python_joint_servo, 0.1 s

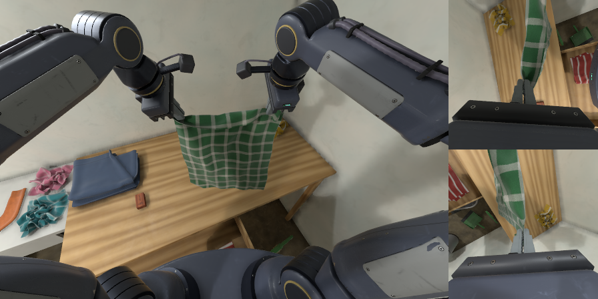R joints -24 3 7 86 -31 82 -61, 447 -173 1304, 37 -5 -93, 93 -1 37, 2. L joints -35 7 -2 85 -16 72 -61, 449 73 1304, 36 -26 -90, -93 0 -37, 2. Torso joints 583. Base. Head -6 49. Camera 66 -8 1595, 65 -6 -76, -10 -100 0
right.servo_j([-0.418, 0.061, 0.118, 1.494, -0.547, 1.439, -1.058])
right.gripper.move(0.002)
left.servo_j([-0.614, 0.115, -0.032, 1.489, -0.271, 1.262, -1.062])
left.gripper.move(0.002)
torso.move(0.583)
base.move(0.000, 0.000, 0.000)
head.move(-0.099, 0.851)

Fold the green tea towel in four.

right.servo_j([-0.419, 0.060, 0.119, 1.496, -0.549, 1.439, -1.056])
right.gripper.move(0.001)
left.servo_j([-0.614, 0.113, -0.032, 1.491, -0.271, 1.262, -1.062])
left.gripper.move(0.001)
base.move(0.005, 0.007, 0.106)
